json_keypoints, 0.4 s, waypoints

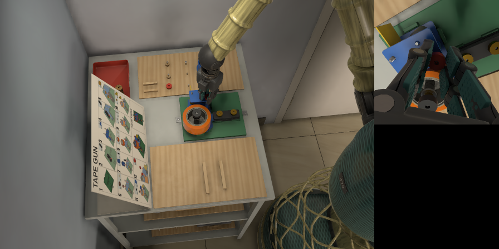R 563 -414 111, 1 0 -100, -76 65 -1, 21. Base. Camera 682 320 1286, -2 -46 -89, -100 7 -1
{"arm": {"points": [562.1, -414.2, 231.3, 578.9, -427.0, 111.5, 548.0, -400.4, 111.2]}, "base": [0.0, 0.0, 0.000]}

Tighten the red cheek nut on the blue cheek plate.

{"arm": {"points": [562.5, -415.0, 231.1, 563.3, -430.4, 111.0, 563.8, -398.3, 111.1]}}
